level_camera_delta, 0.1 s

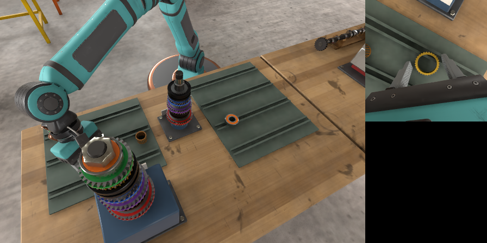R -236 537 223, 30 91 -27, -42 -13 -90, 68. Camera 559, 1 82 58, 100 -1 0

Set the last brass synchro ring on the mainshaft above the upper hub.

R500500500500500500495
